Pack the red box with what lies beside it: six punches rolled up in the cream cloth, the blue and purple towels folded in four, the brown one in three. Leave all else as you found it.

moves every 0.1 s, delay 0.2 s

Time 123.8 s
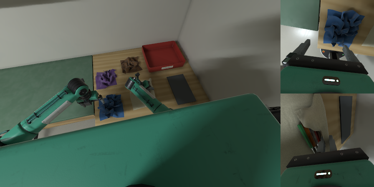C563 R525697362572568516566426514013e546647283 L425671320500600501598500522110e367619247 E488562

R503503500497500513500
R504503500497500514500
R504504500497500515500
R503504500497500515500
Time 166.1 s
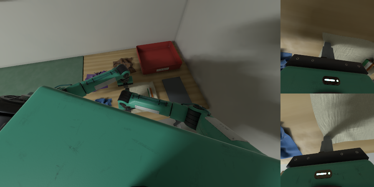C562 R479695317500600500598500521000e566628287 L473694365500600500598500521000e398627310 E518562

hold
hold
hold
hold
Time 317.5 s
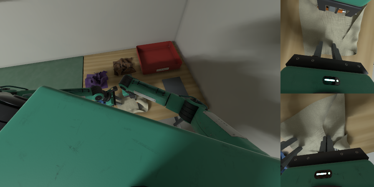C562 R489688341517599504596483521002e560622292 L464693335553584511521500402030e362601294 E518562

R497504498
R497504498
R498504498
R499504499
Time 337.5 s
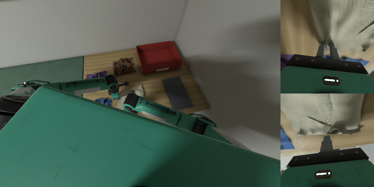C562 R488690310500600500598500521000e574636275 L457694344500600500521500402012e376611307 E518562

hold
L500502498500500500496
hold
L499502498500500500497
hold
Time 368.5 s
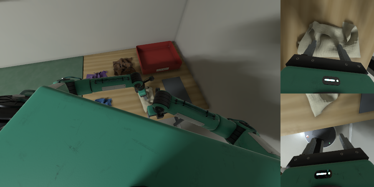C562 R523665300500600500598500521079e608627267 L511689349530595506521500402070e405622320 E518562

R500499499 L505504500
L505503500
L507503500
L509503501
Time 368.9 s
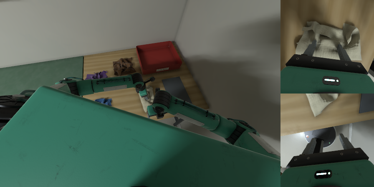C562 R523665300500600500598500522079e608627268 L512690350530595507521500402070e407623321 E518562

L510503501
L511503501
L512501501
L512500501
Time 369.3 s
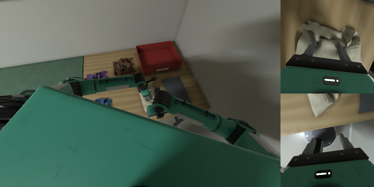C562 R523665300500600499598500522079e608627268 L516691351530595506521500402070e410624321 E518562

L513500501
L513500502
L513500502
L514499502
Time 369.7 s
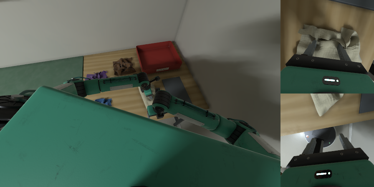C562 R523665300500600500598500522079e608627268 L521691351530595506521499402070e415625322 E518562

L514500502
L514499502
L512499502
L512499502
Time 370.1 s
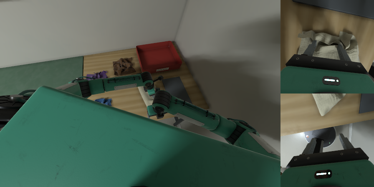C562 R523665300500600499598500522079e608627267 L527691352530595506521500402070e420626323 E518562

L511499502
L510499501
L510499501
L509499501
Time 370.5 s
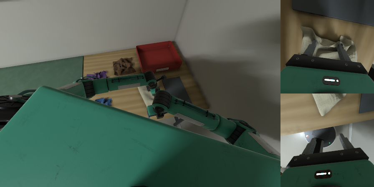C562 R523665300500600499598500522079e608627267 L531691354530595506521500402070e425626324 E518562

L507499501
L505499500
L503500500
hold
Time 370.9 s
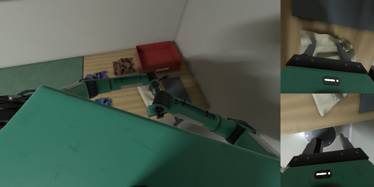C562 R523665300500600499598500522079e608627267 L535691354530595506521500402070e429627325 E518562

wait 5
R499499499
hold
hold
R500500499
L500498499500500500497
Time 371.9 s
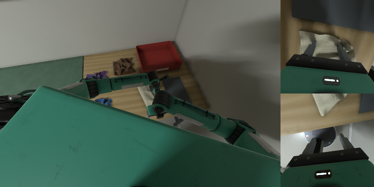C562 R523665300500600499598500522079e608627267 L536691355530595506521500402070e430627325 E518562

L500494499500500501500
L500490499500500502494
L499487499499500503500
L497484498499500504495
L494482497499500505500
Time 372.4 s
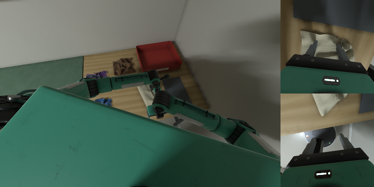C562 R523665300500600499598500522079e608627267 L536689354528596506521500402063e430626325 E518562

L491483496499500505494
L488484495499500505500
L486485494499500506495
L485486494499500506500e495491507
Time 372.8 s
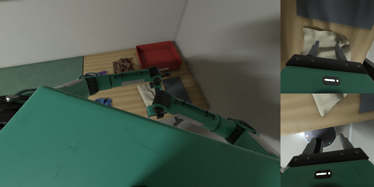C562 R523665300500600499598500522079e608627267 L533683354523597505521500402052e430624328 E518562

L485489494499500505496e494492506
L484491494499500505500
L485493493499500505497
L488494495499500504500
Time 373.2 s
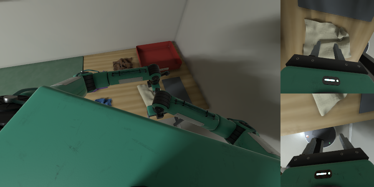C562 R523665300500600499598500522079e608627267 L526677351514599503521500402043e427621330 E518562

L491496496499500503500
L494497497
hold
L500499499
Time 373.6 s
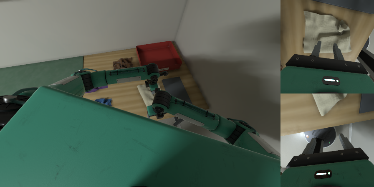C562 R523665300500600499598500522079e608628267 L521675349509600502521500402040e425619331 E518562

hold
R500499500501501500500 L501499500
R502501504 L502499503
R504502508502500500494 L504500506500500501500
R507504512503500500500 L507500509
R508504515503500501496e508493503 L509500512500500501500
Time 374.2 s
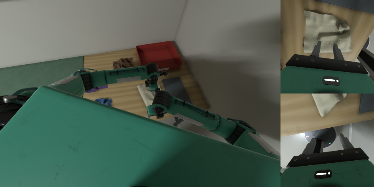C562 R523665300500600500598500521079e608627267 L521675350509600502521500402040e425619331 E518562

R509505518503500501500 L509501514500500501500
R510505520504500501494 L510502515500500502503
R511506521505500501500 L510504516
R511507522505500501495 L510505516500500502500
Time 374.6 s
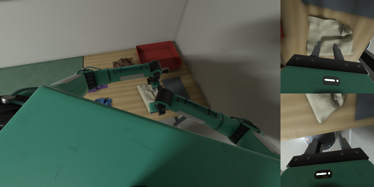C562 R526668307499600504598500521069e611625268 L525675355507600501521500402040e430618333 E518562

R511507523505500501500 L509508516
R511506523505500501495 L509510515500500502500
R511506522505500501500 L507512513
R510506521504500501496 L506512511500500501503
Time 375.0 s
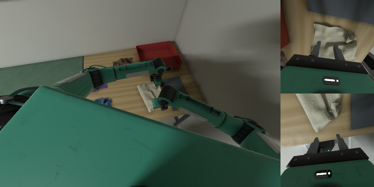C562 R530670315498599510598500521058e613623267 L529678362504600501521500402043e438617335 E518562

R509505518504500500500 L505513509500500501500
R508504516504500500500 L503512507500500501500
R506504514503500501500 L502510505500500501500
R505503511502500501500 L501508503500500501500
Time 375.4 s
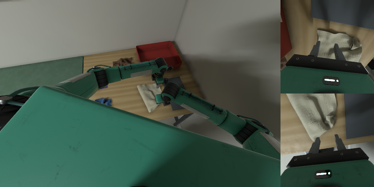C562 R535674326497599517598500521049e615622267 L532684368502600500521500402046e444617335 E518562

R503501505 L500505501
R501499501501500500497
hold
R499499499
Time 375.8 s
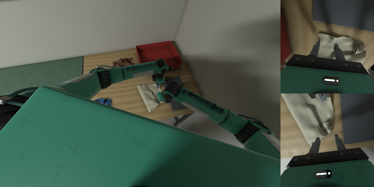C562 R537675331496598520598500521049e616621267 L533688369500600500521500402046e447617334 E518562

hold
hold
L502501499
L505504500
L507507500
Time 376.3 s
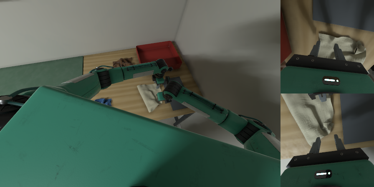C562 R537675331496598520598500521046e616621267 L533688369500600500521500402046e447618334 E518562

L507508500
L506507499
L505506499
L503503500
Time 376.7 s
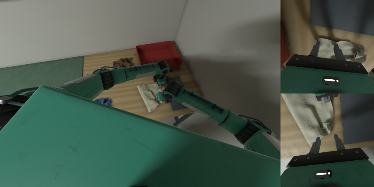C562 R537675331496598520598500521046e616621267 L536691370500600500521500402046e451618333 E518562

hold
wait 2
L499500499
L499501499
L499502499
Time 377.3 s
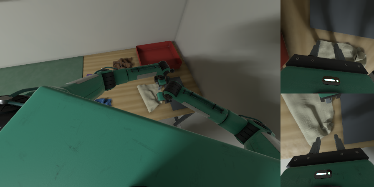C562 R537675331496598520598500521046e616621267 L537693370500600500521500402046e453618333 E518562

L500502499
L500503499
L499503499
L499503499500500500492
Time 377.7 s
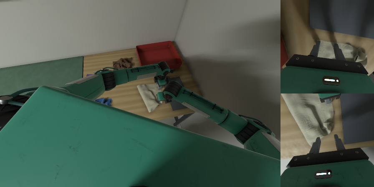C562 R537675331496598520598500521046e616621267 L537694370500600500521500402046e453619332 E518562

hold
hold
hold
L499502498500500500492
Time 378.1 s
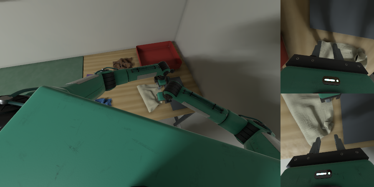C562 R537675331496598520598500521046e616621267 L537694370500600500521500402038e454619333 E518562

hold
hold
hold
L499502499499500500492
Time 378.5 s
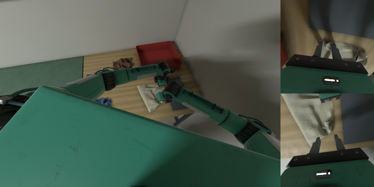C562 R537675331496598520598500521046e616621267 L537694370500600500521500402030e453619332 E518562

hold
L499503499
hold
L499502499500500500493
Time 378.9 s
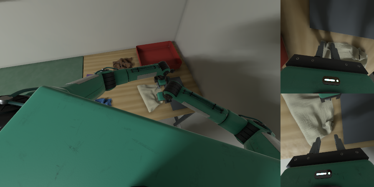C562 R537675331496598520598500521046e616621267 L537694370500600500521500402022e454619333 E518562

hold
hold
hold
L499503498500500500493
hold
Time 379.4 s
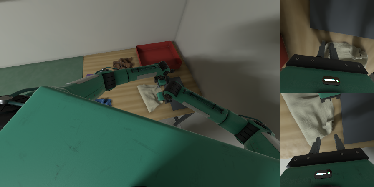C562 R537675331496598520598500521046e616621267 L537694370500600500521500402016e454619333 E518562

L499502498
hold
L499502499500500500495
hold
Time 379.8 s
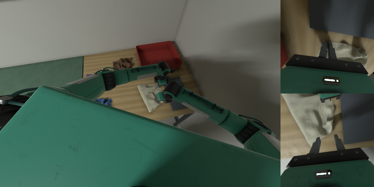C562 R537675331496598520598500521046e616621267 L537694370500600500521500402008e454619333 E518562

L498503499
hold
hold
hold
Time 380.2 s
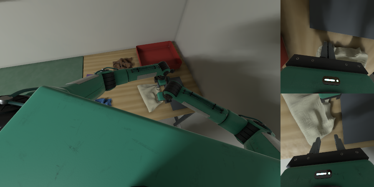C562 R537675331496598520598500521046e616621267 L537694370501600500521500402002e454619333 E518562

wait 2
R500502501498500499500 L498502499498500500500
R500505504497500499500 L498501498496500499500
R499507506495500499500e494497511 L499499498494500499500
R500509507494500499500 L498498498492500499500
R501509507494500499500 L499497499492500499500
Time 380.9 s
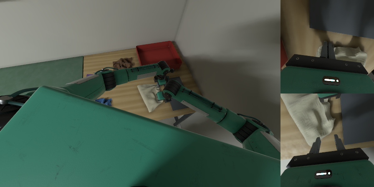C562 R537677332497598517598500521046e615621268 L537694370501600497521496402002e454619333 E518562

R500510507493500499500 L499496499492500498500
R500510507493500498500 L499496499492500498500
R500509507494500498500 L498496499492500498500
R500507506495500499500 L499496499494500499500
